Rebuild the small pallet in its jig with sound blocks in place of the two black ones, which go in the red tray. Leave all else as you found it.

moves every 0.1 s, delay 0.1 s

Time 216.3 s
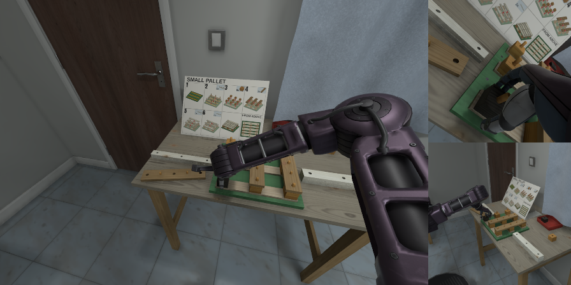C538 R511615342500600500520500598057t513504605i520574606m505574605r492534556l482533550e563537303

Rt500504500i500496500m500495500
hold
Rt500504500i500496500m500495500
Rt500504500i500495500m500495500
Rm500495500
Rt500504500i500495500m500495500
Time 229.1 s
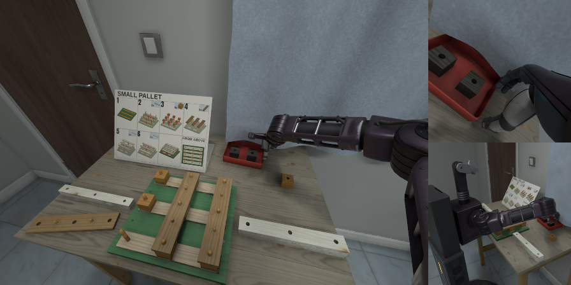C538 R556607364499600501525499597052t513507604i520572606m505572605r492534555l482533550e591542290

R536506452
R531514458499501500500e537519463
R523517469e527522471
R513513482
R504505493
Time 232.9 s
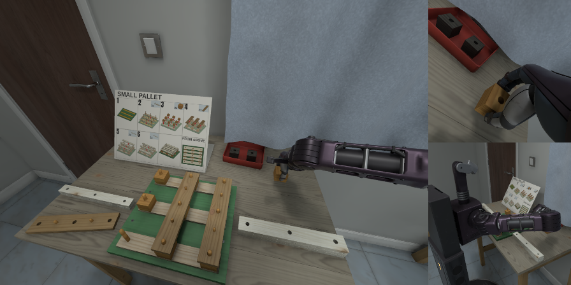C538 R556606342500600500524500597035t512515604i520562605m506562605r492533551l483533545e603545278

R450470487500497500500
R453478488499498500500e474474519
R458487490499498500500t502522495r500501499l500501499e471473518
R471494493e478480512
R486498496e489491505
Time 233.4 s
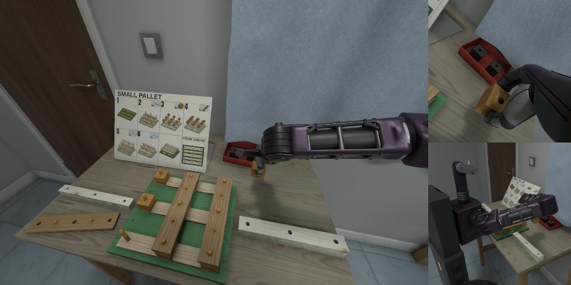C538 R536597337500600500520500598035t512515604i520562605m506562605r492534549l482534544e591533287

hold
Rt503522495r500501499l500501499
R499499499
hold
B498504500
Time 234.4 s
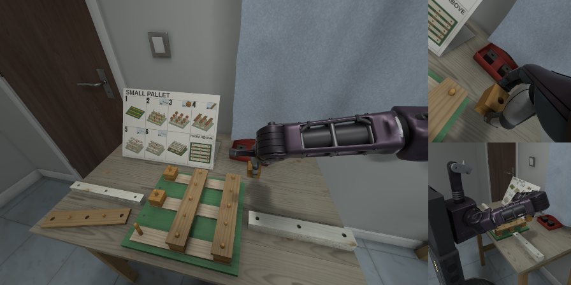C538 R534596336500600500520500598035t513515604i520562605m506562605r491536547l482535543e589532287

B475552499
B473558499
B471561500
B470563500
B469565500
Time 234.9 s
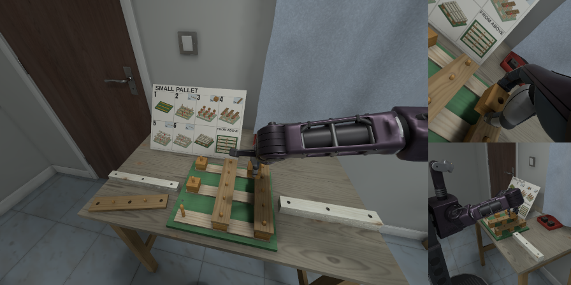C538 R534597337500600500520500598035t513515604i520562605m506562605r491536547l482535543e589532287

B469564499
B470562499
B472559500
B475554500
B477548500
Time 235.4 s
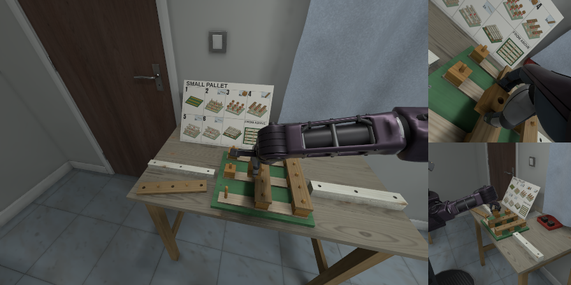C538 R535596337500600500520500598035t513515604i520562605m506562605r491536547l482535543e590532288

B480542499
B484533500
B488525500
B492516500
hold
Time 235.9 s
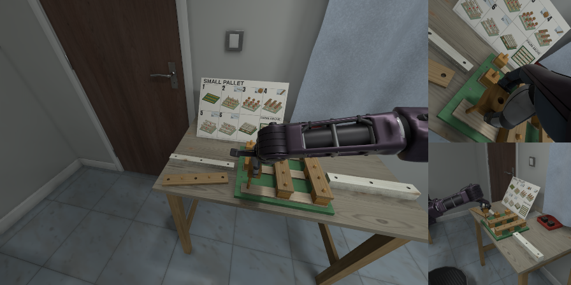C538 R535596337500600500520500598035t513515604i520562605m506562605r491536547l482535543e590532288

hold
hold
hold
hold
hold
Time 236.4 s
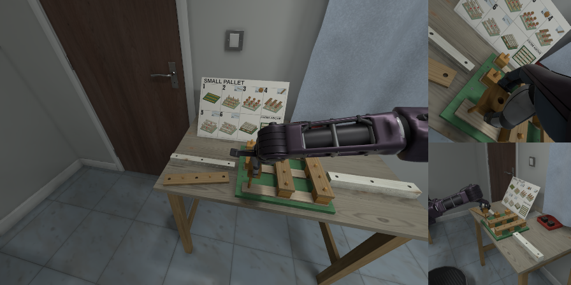C538 R534596337500600500520500598035t513515604i520562605m506562605r491536547l482535543e590532287

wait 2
R498500500
R497502501
R497506501
R498509500
R498507499t501522495
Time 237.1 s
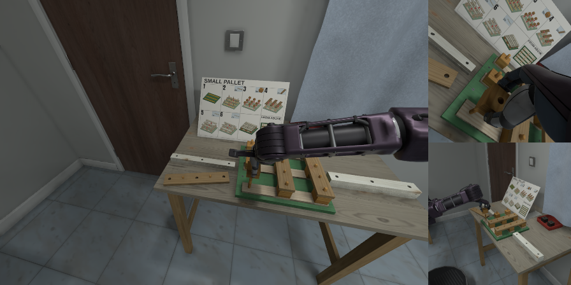C538 R534598337500600500520500598035t513515604i520562605m506562605r491536547l482535543e589533289

R499503499
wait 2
R499500499
hold
R499501500
R499502501501499500500
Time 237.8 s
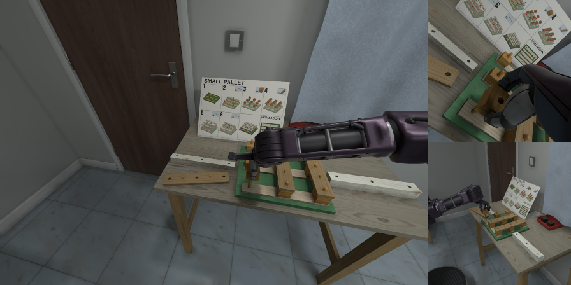C538 R534600337500600500520500598035t513515604i520562605m506562605r491536547l482535543e589534289

R499504501
R499505500
R499505500
R499505499
R499506499
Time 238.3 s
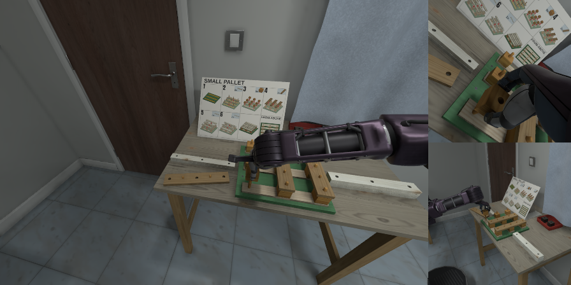C538 R534602338500600501519499598035t513515604i520562605m506562605r491536547l482535543e589536290

R499506499
R499505500
R499505499
R499506499
R499506499
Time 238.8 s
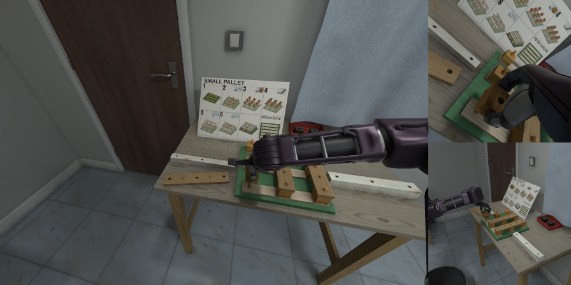C538 R534605338500600501519500598035t513515604i520562605m506562605r491536547l482535543e589538290

R500505499
R500505499
R499505499
R499506499
R499506499
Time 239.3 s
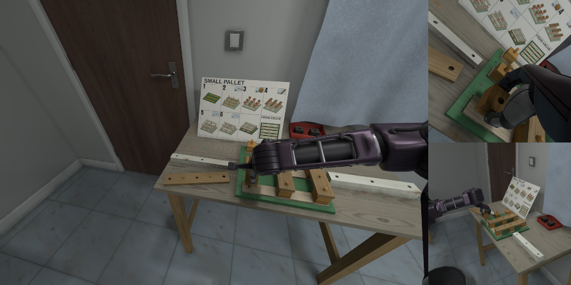C538 R534608338500600501519500598035t513515604i520562605m506562605r491536547l482535543e589539291

R499505499
R499505499
R499506499e497500502
R499506499e497500502
R499505499e499501501
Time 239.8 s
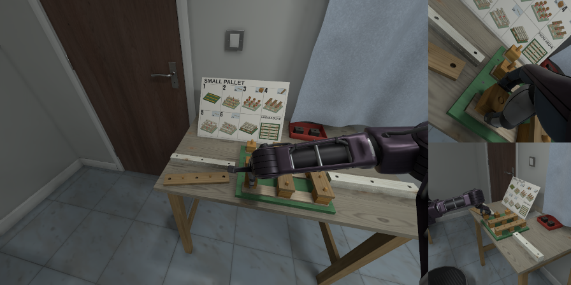C538 R534611337500600500519500598035t513515604i520562606m506562605r491536547l482535543e588540292

R499505499e500504501
R499506499
R499506499
R499505499
R499505499
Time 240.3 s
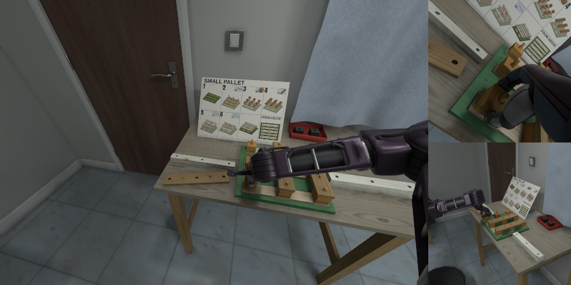C538 R534614337500600501519500598035t513515604i520562606m506562605r491536547l482535543e588542293

R499505499
R499504499
hold
hold
R499499499t502517497i499492498m499492498
Rt501506499i500497499m500497499
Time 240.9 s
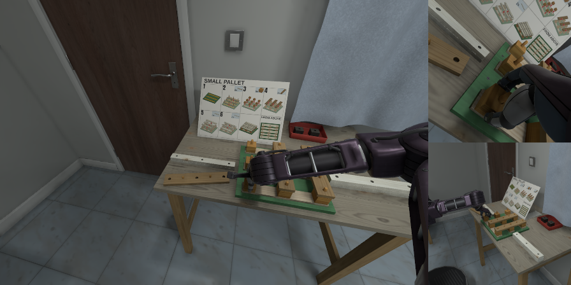C538 R534616337500600501519499598035t513515604i520562606m506562605r491536547l482535543e587543293

Rt500499500i500501500m500501500
Rt500497500i500503500m500503500
Rt500495500i500505500m500505500
R500497499t500488500i500513500m500513500r500500503l500499503
R500490500t500491500i499510500m500510500r500499503l500499502
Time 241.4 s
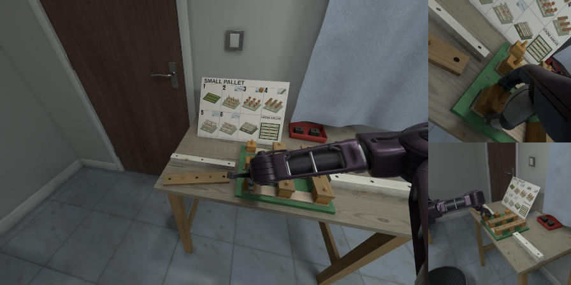C538 R534616337500600500519500598044t513510604i521567605m506567605r491536547l482535543e588543293

R499480500t500495500m500506500r500498506l501498505
R497465500r500500503l500499502
R493456501r500500503e498473492
R476467505500498500500l500500501
R457488510500494500500r500500502
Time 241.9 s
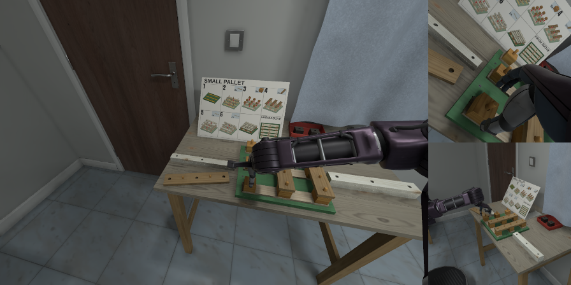C538 R532602338500600501519499598060t513503605i520575605m506575605r491535553l481533547e586534291

R445506514499492499500
R444514515499492500500l501500501e453508527
R444519514500491500500r500500501l501500501e453511524
R446521513501491500500l500500501e455514520
R448523512501491500500r500499501l500500501e456519517
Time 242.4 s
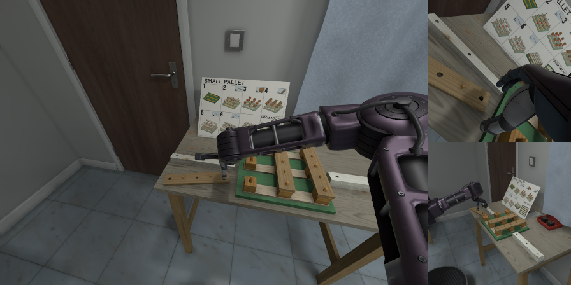C538 R506606345500600499506501600060t513503605i520576605m506575605r491535555l482533549e563538304

R450526512501492501500e458523514
R459528510500493501500e464525511
R470526507500495501500e473522507
R483517503
R494508500501499500500
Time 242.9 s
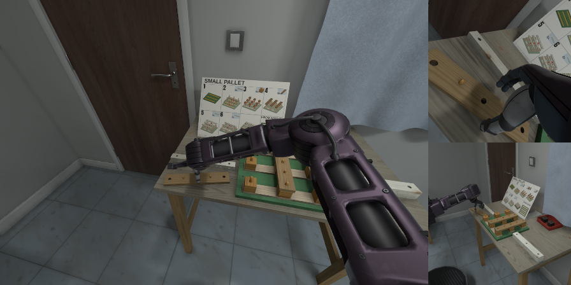C538 R486619350500600499494501600060t513503605i520576605m506575605r491534556l482533549e547548308

hold
hold
hold
hold
R500502501
R500506501501500500500
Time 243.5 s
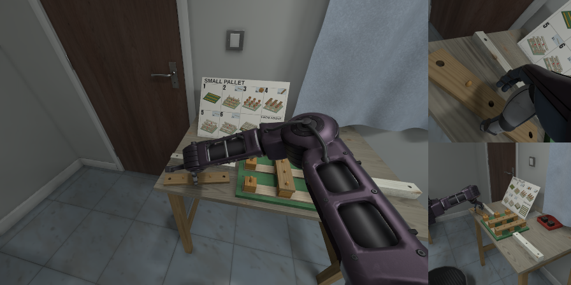C538 R485620350500600500494500600060t513503605i520576605m506575605r491534556l482533549e547549308

R500511501
R500513500
R500509499
hold
R499500499
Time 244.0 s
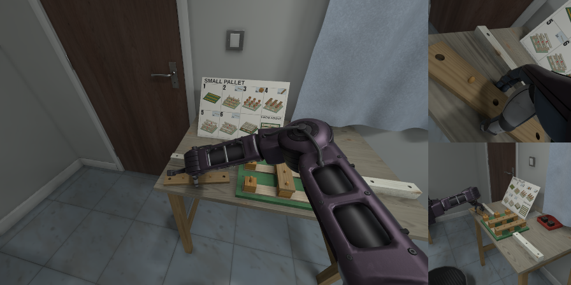C538 R486625351500600500494500600060t513503605i520576605m506575605r491534556l482533549e547552309

hold
hold
Rt500505500i500496500m500495500
hold
Rt500505500i500495500m500495500
Rt500504500i500495500m500495500
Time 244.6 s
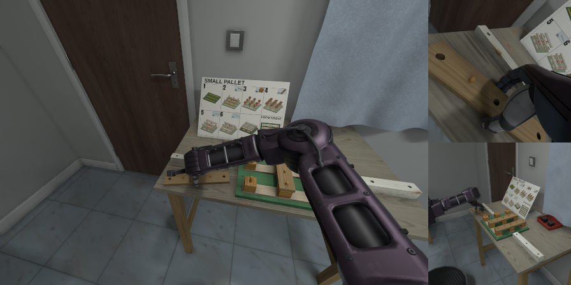C538 R486625351500600500494500600051t513508605i520571605m506571605r491534556l482533549e547552309

Rt500504500i500495500m500495500
Rt500499500i500495500m500499500
Rt500504500i500499500m500498500
Rt500513499i500496500m500495499r500500498l501500499
Rt501522497i500493499m499491498l501500498
Rt501522496i499490498m499490497r500500497
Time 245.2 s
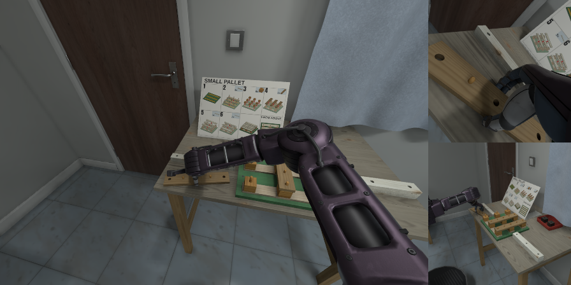C538 R486625351500600500494500600045t513510605i520568606m505568605r491534554l482533548e547552309

R499494499t501522496i499488498m500488497l500500498
R499483499r500500498l500500498
R503473500500498500500r500500498
R508469501500493500500r500500498l501501498e515479496
R514470503500487500500e524478494
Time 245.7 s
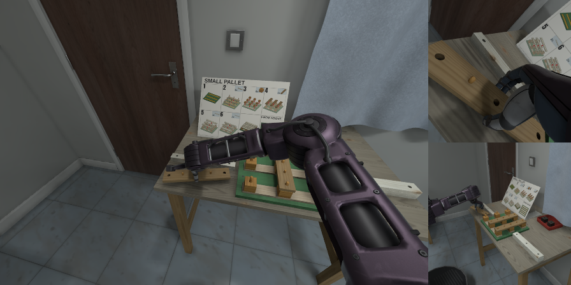C538 R487616351500600500490500599045t513510605i520568605m506568605r491533551l482534546e550546308

R518474504500483500500t502522496r500500498l500501498e530481492
R522480505500481500500
R524482505500480500500
R525484505500480500500r500501498l500501499
R525485505500480500500
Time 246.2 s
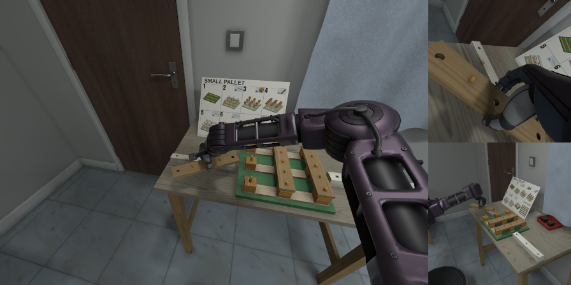C538 R498606354500600500459500591045t513510605i520568605m506568605r492534549l482535544e565540303

R526487506500480500500
R526488506500480500500
R527489506500480500500
R528490506500480500500r500501499e522508491
R528490506500480500500
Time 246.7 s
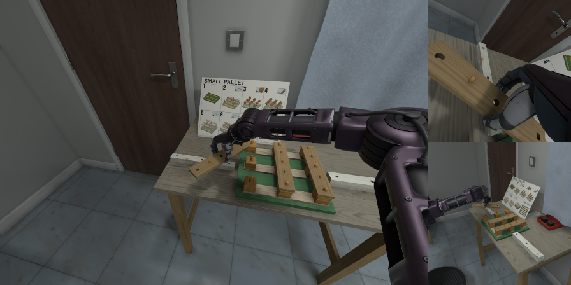C538 R512600357500600500431500572045t513510605i520568605m506568605r492535547l482535543e578542298

R527491506500480500500
R528493506501480499500
R528494506501480499500
R529495506500479500500
R529496507500479500500
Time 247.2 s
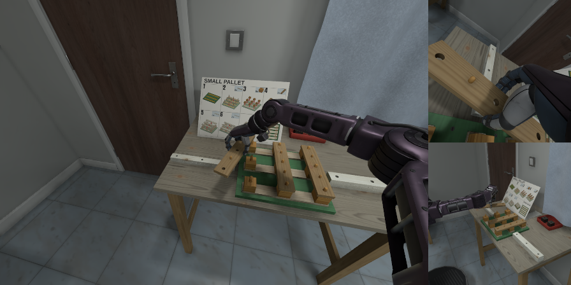C538 R526597361499600500410500544045t513510605i520568605m506568605r492535547l482535543e584550297

R528499506500480500500
R528502506501482500500
R522509504500487499500
R513517503500493499500e495509502
R504517501e498507500
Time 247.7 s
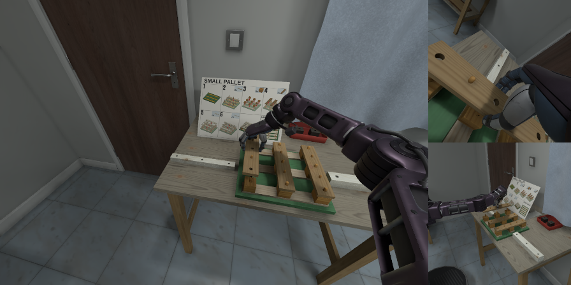C538 R538600363499600500402499519045t513510605i520568605m506568605r492535547l482535543e581556299

Re500502499
hold
R499499499
hold
hold
R499500498501500499500
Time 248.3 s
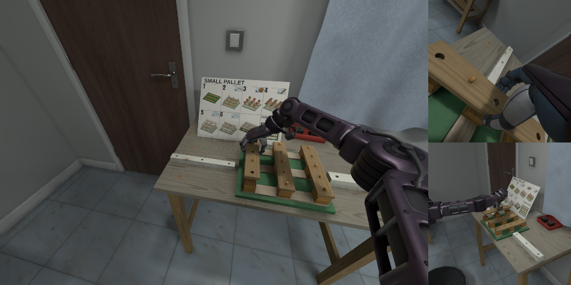C538 R539603364499600500402500519045t513510605i520568605m506568605r492535547l482535543e581556299

R499501498
R499503498500500499500
R499505498
R498505499
R499505499
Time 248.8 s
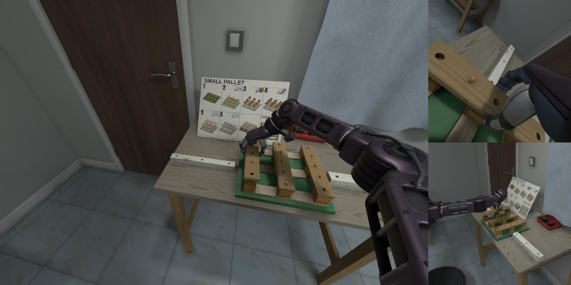C538 R539605363501600500402501519045t513510605i520568605m506568605r492535547l482535543e582557298

R499504499
R499505499
R499504499
R499505499
R499505499
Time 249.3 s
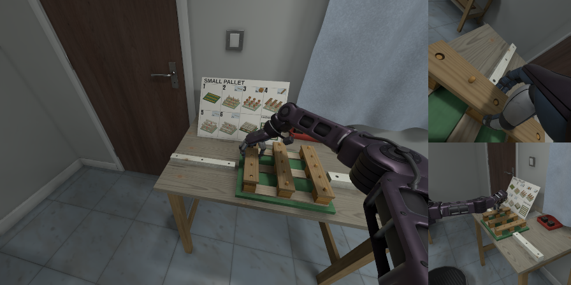C538 R538607363501600500402501519045t513510605i520568605m506568605r492535547l482535543e581559299

R499505499
R499504499
R499504499
hold
hold
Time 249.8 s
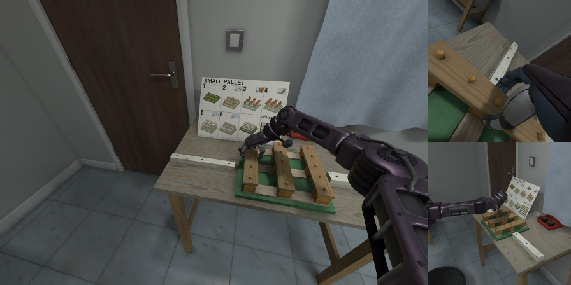C538 R538610363501600500402501519045t513510605i520568605m506568605r492535547l482535543e581560299

hold
Rt501512499i499494500m499494499
Rt500499500i500499500m500499500
Rt500498500i500502500m500502500
Rt500496500i500504500m500504500
Rt500496500i500506500m500506500r500500501l500500501
R499497499i500504500m500504500r500499505l500498504
R499488499t500499500r500499504l500499503
R501477499l501498504
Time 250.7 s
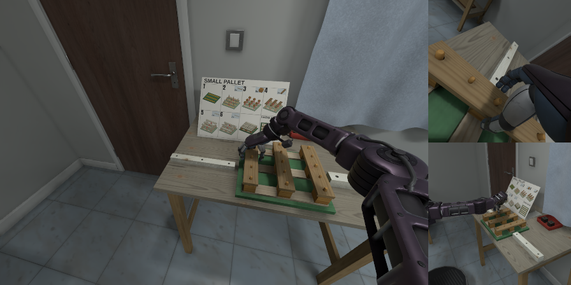C538 R538609363501600500402501519056t513504605i520574605m506574605r492534550l482534545e581559299

R511468497500504500500r500500502l501499503
R522466495500509500500
R534475492500515500500r500500502e528484480
R542486491500518500500r500500502l500500502e532489474
R547494489500520500500e533494472
